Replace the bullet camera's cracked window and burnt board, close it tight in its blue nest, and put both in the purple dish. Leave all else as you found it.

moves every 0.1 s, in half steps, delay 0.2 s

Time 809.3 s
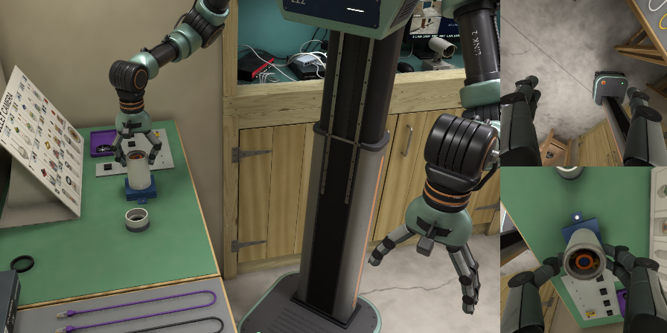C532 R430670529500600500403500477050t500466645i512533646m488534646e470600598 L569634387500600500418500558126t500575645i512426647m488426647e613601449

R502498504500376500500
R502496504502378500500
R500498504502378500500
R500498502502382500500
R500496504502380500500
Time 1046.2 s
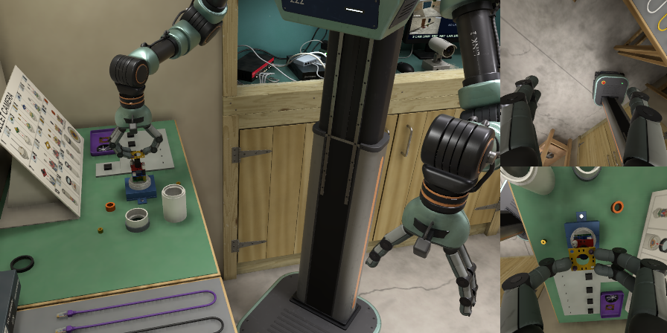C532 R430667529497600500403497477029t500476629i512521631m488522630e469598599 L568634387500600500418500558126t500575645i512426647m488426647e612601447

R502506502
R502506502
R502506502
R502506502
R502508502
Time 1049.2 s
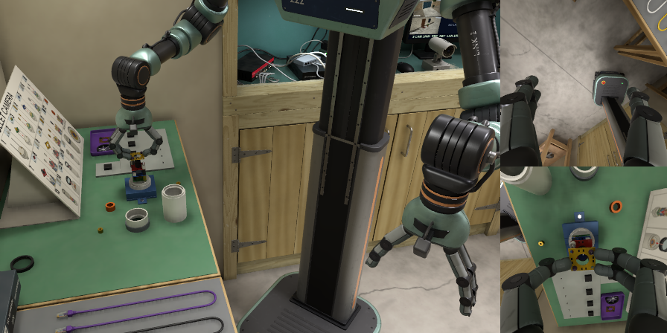C532 R430668529496600498403496477029t500475629i512521631m488522630e469598600 L568634387500600500418500558126t500575645i512426647m488426647e612601447

R502504502
R502506502
R502506502
R502506502
R500506502
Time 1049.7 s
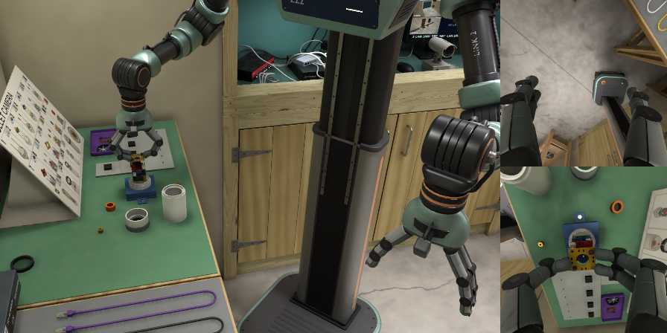C532 R430669529496600498403496477029t500475629i512521631m488522630e470599599 L568634387500600500418500558126t500575645i512426647m488426647e612601447

R500508502
R502508500
R502508500
R502508500
R502506502
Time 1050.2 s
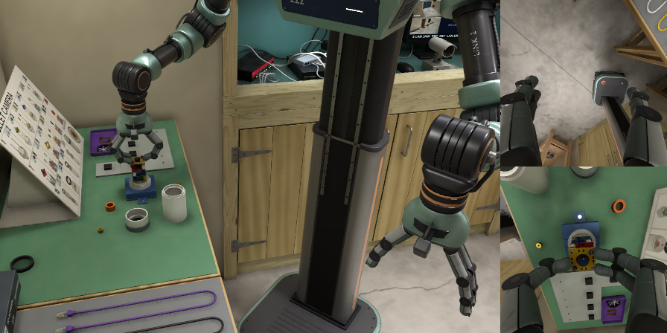C532 R430672529496600499403496477029t500475629i512521631m488522630e471600598 L568634387500600500418500558126t500575645i512426647m488426647e612601447

R502502502
R502498502
hold
hold
hold
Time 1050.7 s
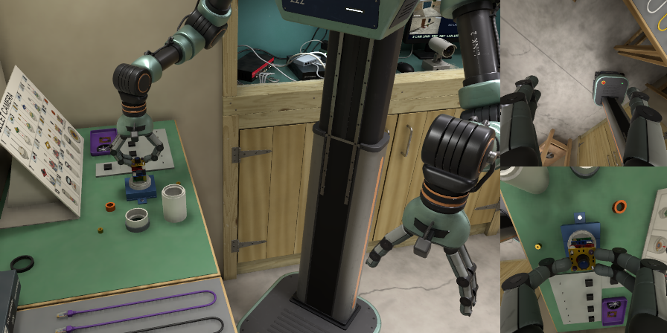C532 R430672529496600498403496477029t500475629i512521631m488522630e472601598 L568634387500600500418500558126t500575645i512426647m488426647e612601447

hold
hold
R502498502500498500500t500502500i500499500m500498499
Rt500499500i500499500m500499500
Rt500498500i500502500m500502500
R502500502500502500500t500497500i500503500m500503500
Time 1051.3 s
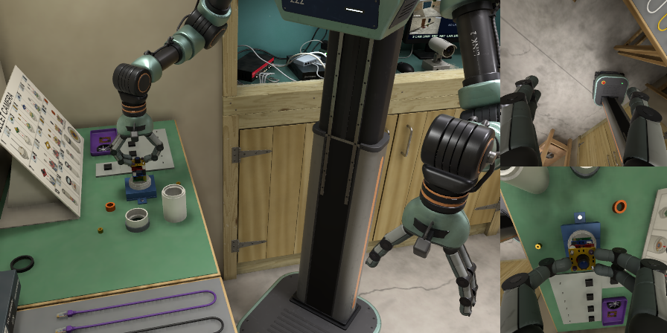C532 R430672529496600498403496476029t500475629i512521631m488522630e472600598 L568634387500600500418500558126t500575645i512426647m488426647e612601447

Rt500496500i500505500m500505500
R500496502t500496500i500507500m500505500
R500484500m500504501
R500474500m500503501
R502470502
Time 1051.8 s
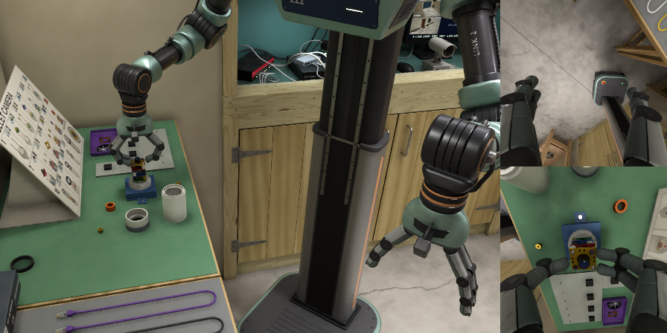C532 R430672529496600499403496477039t500471629i512527631m488527630e471600598 L568634387500600500418500558126t500575645i512426647m488426647e612601447

R502474502
R502482502
hold
hold
hold
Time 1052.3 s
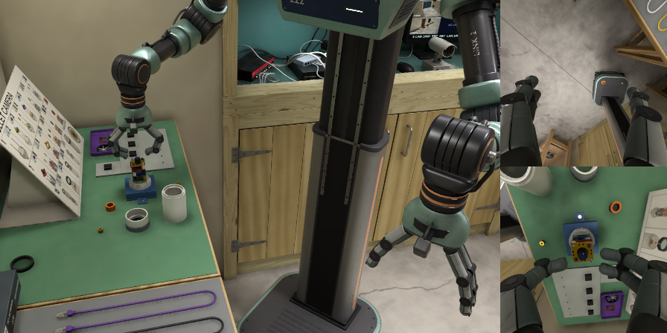C532 R430667529496600499403496477042t500470629i512529631m488529631e468597600 L568634387500600500418500558126t500575645i512426647m488426647e612601447

R518496504500480500500t500510500i500491499m500492500
R537492508500456500500t500513500i500487499m500488500
R555490512500436498500t500506501i500494500m500495500
R565488513502426498500t500500499i500500499m500500499
R571488514502420498500t500497500i500497500m500497500
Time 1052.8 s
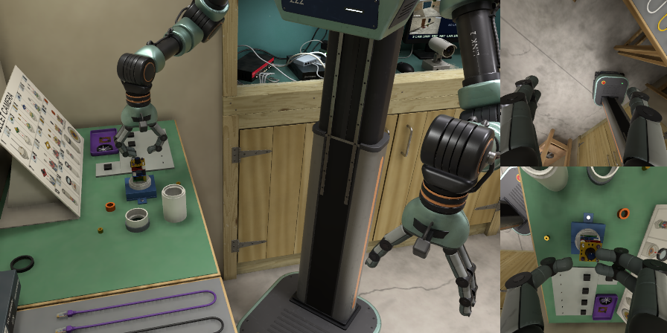C532 R434666530497600498409496458025t500479629i512521631m488521631e470597602 L568634386500600500418500558126t500575645i512426647m488426647e612601447

R567494513502422498500t500501500i500495500m500495500
R555526516500432498500t500503500i500495500m500495500
R540560518500448500500t500505500
R526584521500466500500t500502499
R516590518500478500500t500502500
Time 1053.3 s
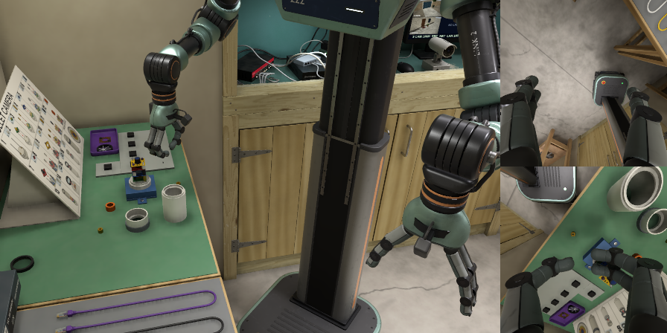C532 R450668534499600498453498412020t500479629i512517630m488517630e479598607 L568634387500600500418500558126t500575645i512426647m488426647e612601447

R510582517500484500500t500499500i500499500m500499500
R507558513500488500500t500502499i500497499m500497499
R503532508t500501500i500499500m500499500
Ri500501500m500501500
R502500500t500500501
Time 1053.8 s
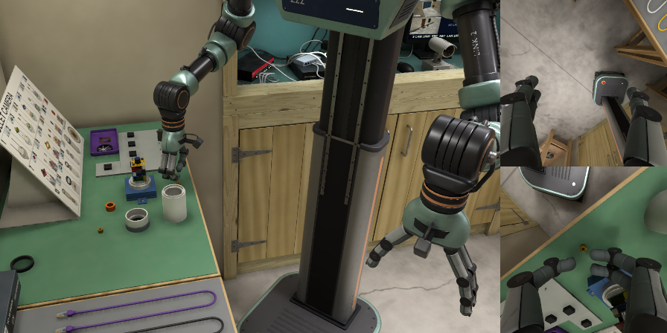C532 R454688537500600498470498405016t500482628i512515630m488515630e493604603 L568634386500600500418500558126t500575645i512426647m488426647e612601447

hold
hold
R500498502
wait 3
R498514502
R496530502
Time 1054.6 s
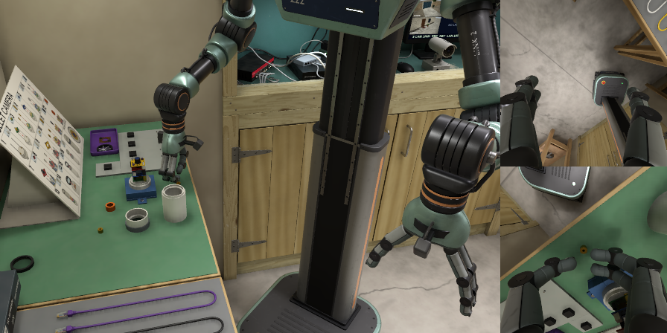C532 R454688537500600498470498405017t500482629i512517630m488517630e493604603 L568634386500600500418500558126t500575645i512426647m488426647e612601447

R498536502
R500532500
R502518502
hold
R500498502
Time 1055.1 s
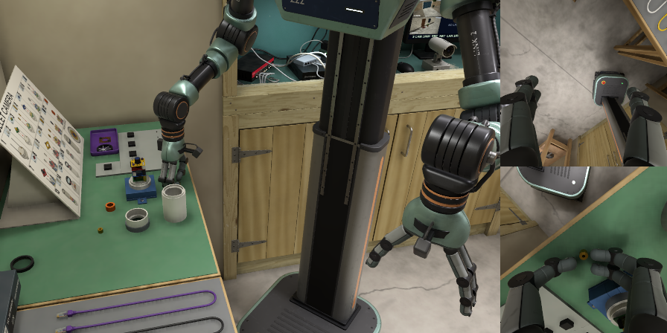C532 R453696537500600498469498405017t500482629i512517630m488517630e494606599 L568634386500600500418500558126t500575645i512426647m488426647e612601447

hold
Rt500505500i500496500m500496500
Ri500495500
Rt500505500m500495500
Rt500504500i500495500m500495500
Ri500495500m500495500
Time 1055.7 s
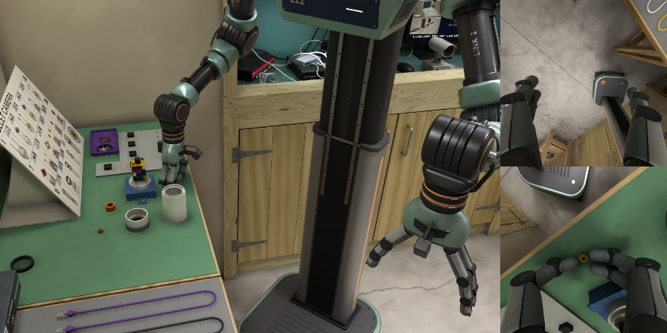C532 R453696537500600498470498405010t500486629i512514630m488514630e494606599 L568634386500600500418500558126t500575645i512426647m488426647e612601447

Rt500503500i500495500m500495500
Rt500498500i500501500m500495500
Rm500495500
Rt500501499i500498499m500500499
Rt500504498i500495498m500500499
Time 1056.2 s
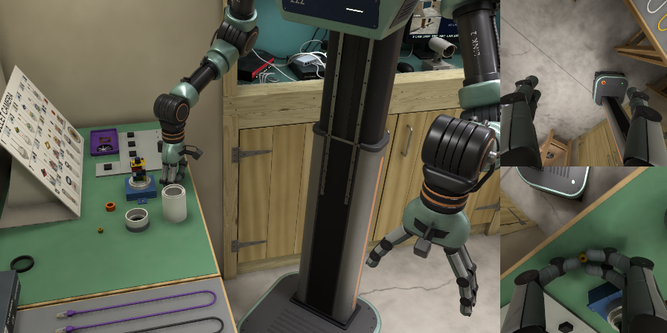C532 R453695537500600498469498405004t500487630i512511631m488507630e494606599 L568634386500600500418500558126t500575645i512426647m488426647e612601447

Rt500505498m500500499
hold
Rt500504498
hold
Rt500502499m500501501
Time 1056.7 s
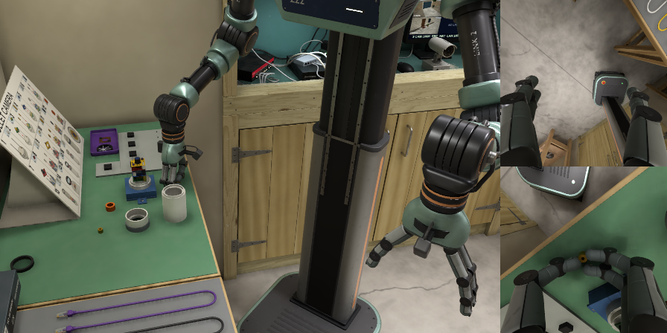C532 R453696537500600498470498405003t500488630i512511631m488506630e494606599 L568634386500600500418500558126t500575645i512426647m488426647e612601447

Ri500497499
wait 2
R500488502
R500474502
R496456504
R493440507500502500500
R487420511
R481406512500504500500
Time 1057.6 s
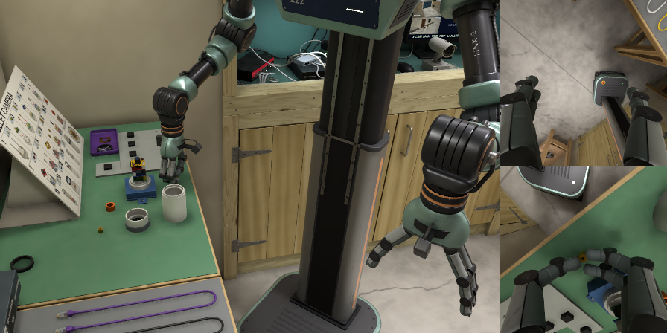C532 R452687538500600498469498405003t500488630i512511631m488507630e491603604 L568634386500600500418500558126t500575645i512426647m488426647e612601447

R472404513500506500500i500496498m500500499
R463410512500508500500t500503498
R443430510500510500500m500499499
R425456502500514498500i500495498
R415488483500518498500
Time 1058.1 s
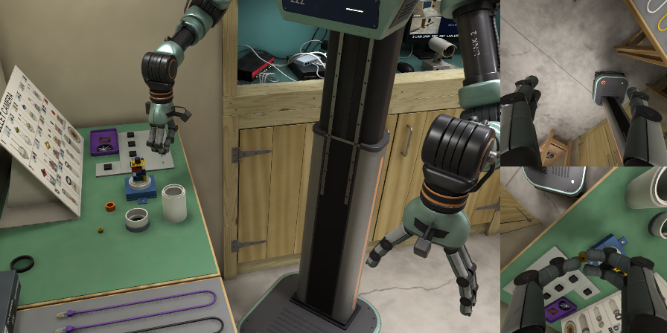C532 R443665540499600498464498407003t500488630i512511631m488506629e467585614 L568634387500600500418500558126t500575645i512426647m488426647e612601447

R421512463500518500500t500504498
R444522460500514500500
R461518468500510500500
R480510484
Rt500502499i500496498m500501501
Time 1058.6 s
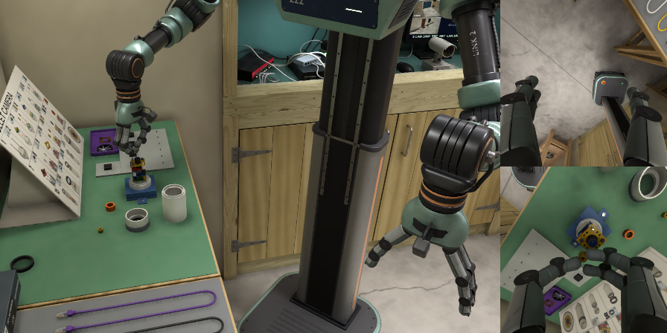C532 R426667533501600499452499413003t500488630i512511631m488506629e463593603 L568634386500600500418500558126t500575645i512426647m488426647e612601447

hold
hold
hold
hold
hold
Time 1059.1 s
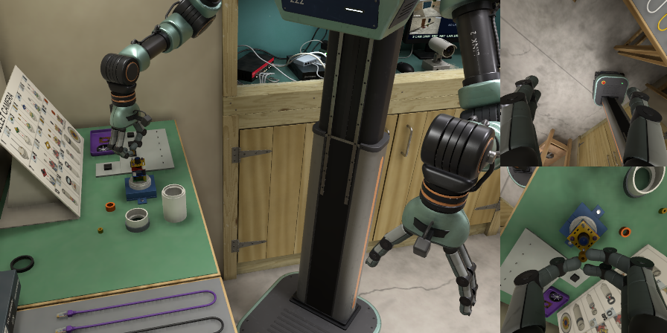C532 R425667532500600499451499413003t500488630i512511631m488507630e463594601 L568634387500600500418500558126t500575645i512426647m488426647e612601447

hold
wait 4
R500500500500500502500
R500504500499500506500
R500508500497500506500
R502508502
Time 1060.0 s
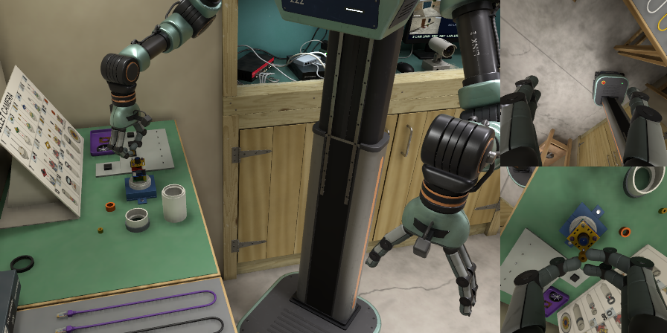C532 R425668532499600498451498413003t500488630i512511631m488507630e464594601 L568634387500600500418500558126t500575645i512426647m488426647e612601447

R502508502500500502500
R502506502
R500504502
hold
R502500502
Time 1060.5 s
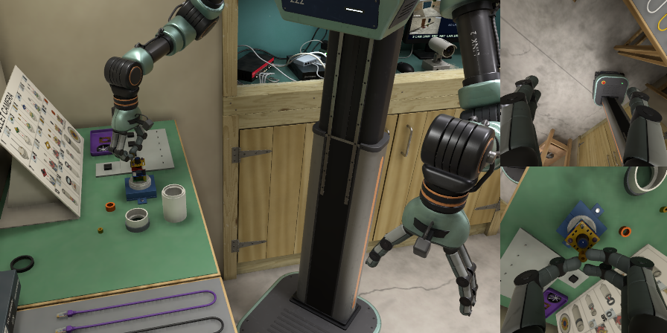C532 R424670532497600498451497413003t500488630i512511631m488507630e466595601 L568634387500600500418500558126t500575645i512426647m488426647e612601447

R502500500
hold
R502500502
R502502502
hold
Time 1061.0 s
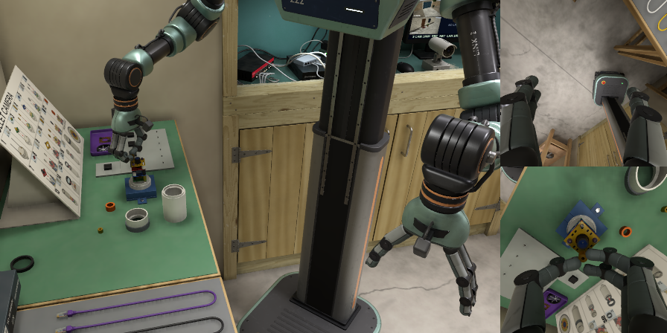C532 R424671532497600498451496413003t500488630i512511631m488507630e466596601 L568634387500600500418500558126t500575645i512426647m488426647e612601447

R502502500
hold
R502502502
R502498502
hold
hold
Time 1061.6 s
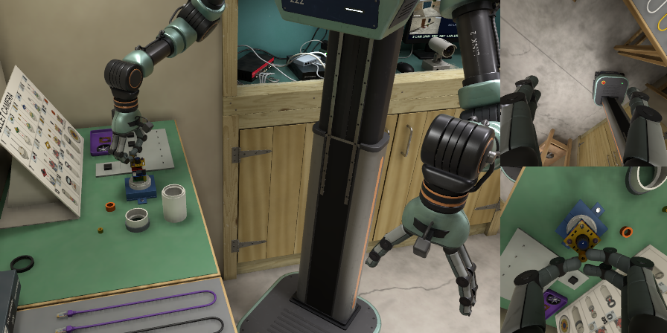C532 R424671532497600498451496413003t500488630i512511631m488507630e466596600 L568634387500600500418500558126t500575645i512426647m488426647e612601447

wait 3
R502498502500528500500
R504500504500554500500
R506500505500572500500
R506498505500576500500
R506498505500578500500
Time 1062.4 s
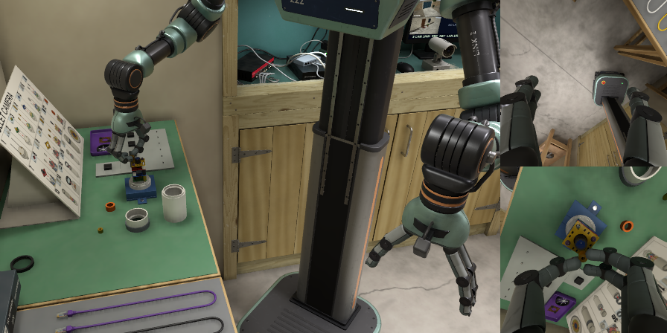C532 R425671533496600499431497427003t500488630i512511631m488507630e467596600 L568634387500600500418500558126t500575645i512426647m488426647e612601447

R506500503500572500500t500503498m500499499
R506498503500546500500i500495497
R504498502500518500500
hold
hold
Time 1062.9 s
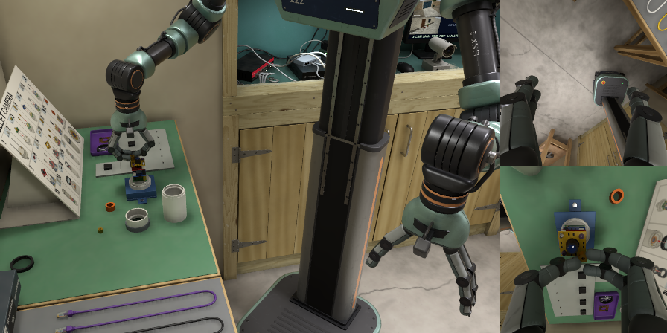C532 R426671533497600501403497474003t500488630i512511631m488506629e467597600 L568634387500600500418500558126t500575645i512426647m488426647e612601447

R502498500498498502500t500502499i500496498
Rt500501500i500499500
R502498502500498500500t500499500i500501500m500501500
R502500502500500500500t500498500i500502500m500503500
R502500502500502500500t500496500i500504500m500504500
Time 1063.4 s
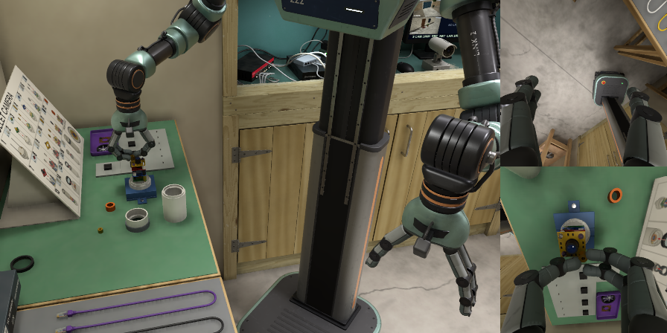C532 R426671533496600500403496474003t500488630i512511631m488506629e467597600 L568634387500600500418500558126t500575645i512426647m488426647e612601447

R502496502500500500500t500495500i500504500m500505500
R500480500500488500500t500497500i500504500m500507501
R500464498500470500500i500501499
R499462494500438498500
R497472492500410498500
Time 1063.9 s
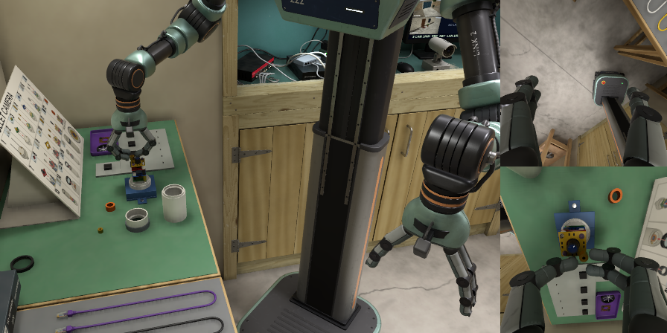C532 R425669533496600500405496469013t500484630i512516631m488512630e465595602 L568634387500600500418500558126t500575645i512426647m488426647e612601447

R495480487500396498500
R495484487500392498500
R495486487500392500500m500501500
R497490490502390500500
R497494488502390500500
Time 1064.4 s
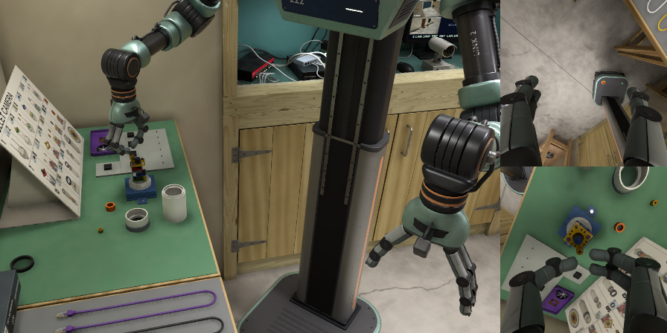C532 R424663530498600498458498409014t500483630i512515630m488515630e462593601 L568634387500600500418500558126t500575645i512426647m488426647e612601447

R497496488502388498500
R497498488502390500500
R497498488502394500500
R497498492502412500500
R499498494502432500500
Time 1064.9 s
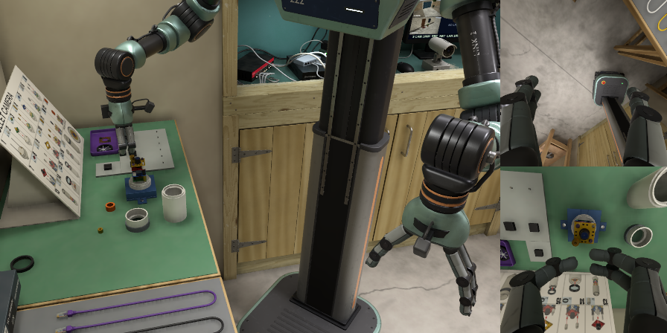C532 R423662527500600499552499415015t500483630i512515630m488516630e462597596 L568634387500600500418500558126t500575645i512426647m488426647e612601447

R500500498500462500500
hold
hold
hold
Rt500510507i500497505m500497505
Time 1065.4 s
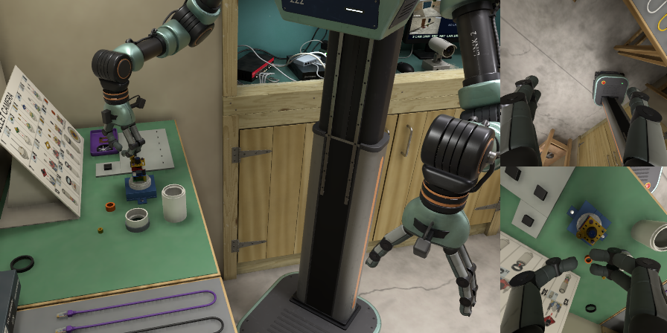C532 R423662525501600500582499442015t500483630i512515630m488516630e463598594 L568634387500600500418500558126t500575645i512426647m488426647e612601447

Rt500514506i500513507m500512507
Rt500515504i500518507m500518507
Rt500513500i500521506m500520506
Rt500508500i500515505m500515505
Ri500511504m500511504
Ri500509504m500509504
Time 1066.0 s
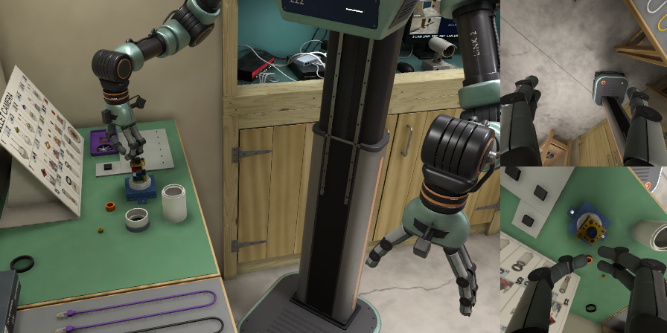C532 R423662525500600500582499442015t500500636i512533639m488533639e463598594 L568634387500600500418500558126t500575645i512426647m488426647e612601447

Ri500509503m500509503
Rt500498502i500509503m500509503
Rt500496504i500509502m500509502
Rt500495505i500508502m500508502
Rm500506501
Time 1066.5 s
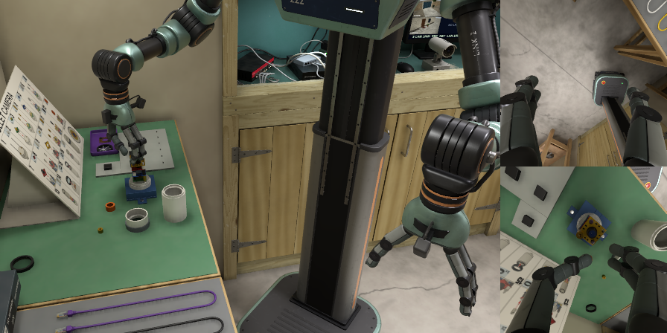C532 R423662525500600500582499442028t500502637i512547645m488547645e463598594 L568634387500600500418500558126t500575645i512426647m488426647e612601447

hold
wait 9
R509500511
R514504522
R519508530
R519508528
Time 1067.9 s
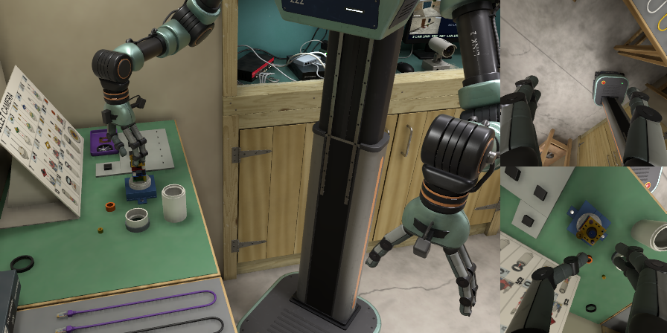C532 R424663526500600500582499442039t500498642i512554647m488554646e463597596 L568634386500600500418500558126t500575645i512426647m488426647e612601447

R514506520
R507506511
R504510504
R504516502
hold
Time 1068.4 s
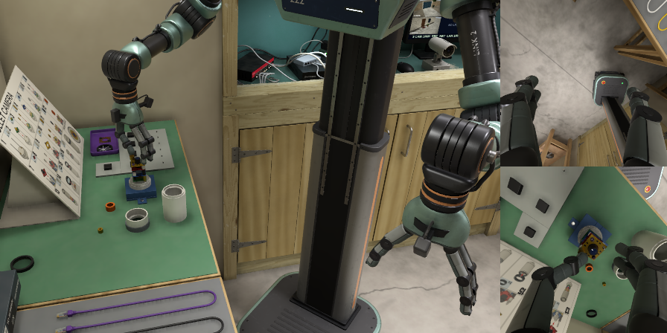C532 R427665531500600500582499442039t500498642i512554647m488554646e464595601 L568634387500600500418500558126t500575645i512426647m488426647e612601447

R502508500500508500500t500499501
R502508500500548500500t500499503
R500508498500592500500t500498504
R500508498500616500500t500496505
R500508498498624500500t500493505
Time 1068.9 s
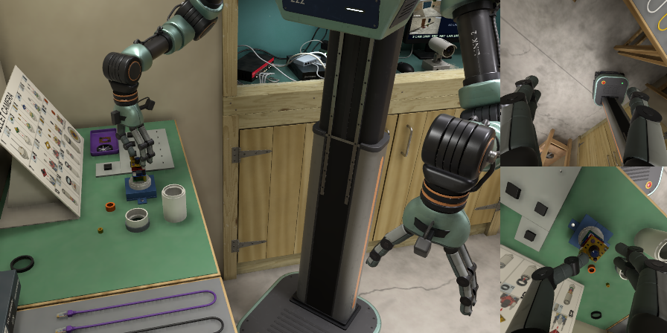C532 R426666531499600500568500427037t500499641i512554647m488554646e464595600 L568634387500600500418500558126t500575645i512426647m488426647e612601447

R498510500498622500500t500491505
R498512502498622498500t500490505
R498512504498624498500t500489504
R498512504498624498500
R499512506500622498500t500490503
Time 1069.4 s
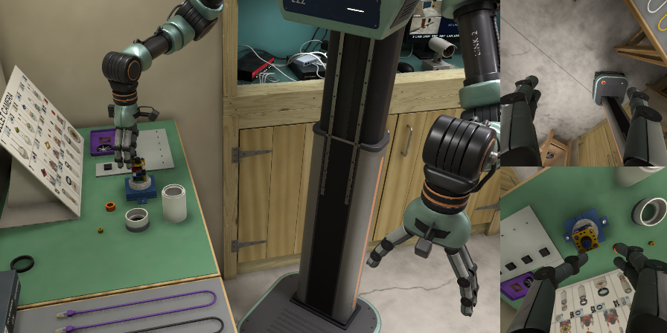C532 R426665531499600500468500405039t500498643i512554647m488554646e464595600 L568634386500600500418500558126t500575645i512426647m488426647e612601447

R501512506500624498500t500490502
R503510506500624500500t500491502
R503510506500622500500t500492504
R503508506498622500500t500493505
R503508506498620500500t500498504
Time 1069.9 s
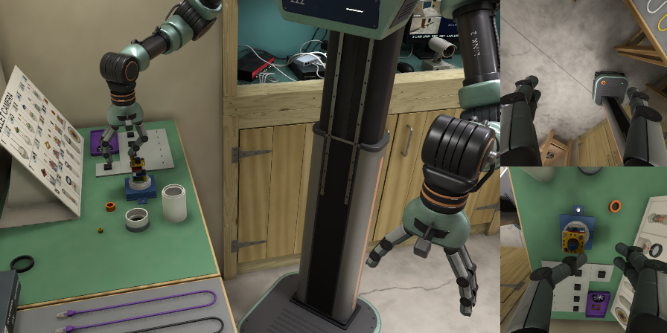C532 R425666531500600500401500483041t500496640i512554647m488554646e464595600 L568634387500600500418500558126t500575645i512426647m488426647e612601447

R503508506500624500500t500501504
R503508506500624498500t500502503
R503508506500624500500t500499504
R501510508500622500500t500494505
R503510508500622498500t500489505
